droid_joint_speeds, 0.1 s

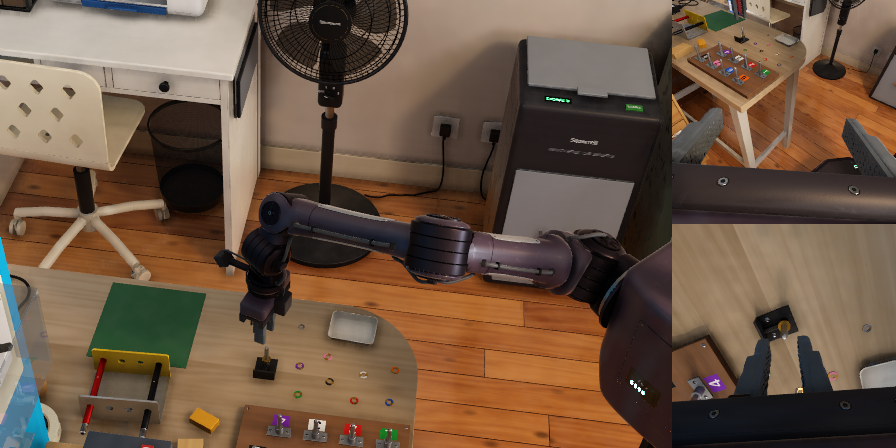R joints 115 17 116 68 66 33 64, 469 -591 97, 1 -1 -100, -88 -47 0, 24. L joints 50 66 -34 120 -62 44 -124, 393 89 251, -14 -91 -40, -98 17 -4, 110. Torso joints 640. Camera 1197 416 1577, -47 -54 -70, -78 62 5

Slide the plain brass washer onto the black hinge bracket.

[0.11, -0.01, -0.04, -0.02, 0.07, 0.10, 0.05, 0.78, 0.00, 0.00, 0.00, 0.00, 0.00, 0.00, 0.00, 0.00, 0.000]
